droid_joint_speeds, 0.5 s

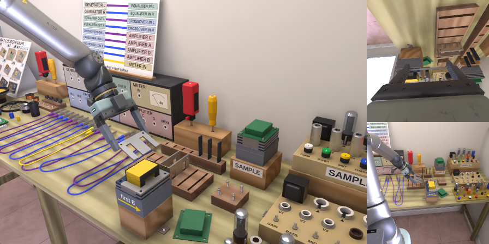R joints -22 32 -31 110 -29 43 -73, 521 -155 157, 0 -58 -82, 100 0 0, 95. Torso joints 515. Camera 22 -727 539, 72 56 -41, 61 -79 -3

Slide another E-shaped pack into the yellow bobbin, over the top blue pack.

[-0.70, 0.34, -0.53, 0.48, -0.55, -0.15, 0.88, 0.23, -0.001]
